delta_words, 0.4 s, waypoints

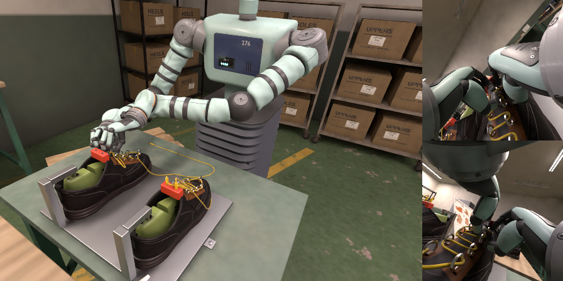R -272 376 540, 30 47 -83, -30 -78 -55, 2, tips 14 29 90, 15 50 92, 6 36 62. L -255 373 536, -20 81 -55, 31 58 75, 0, tips 15 -31 90, 16 -44 91, 5 -38 53. Base. Camera 491, 3 50 86, 100 -6 0

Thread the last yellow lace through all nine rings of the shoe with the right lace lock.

R right 1 down 1 near 1 close 2t501506497i501493496m500500497 Lt502489494i501510494m500500500 B500500500
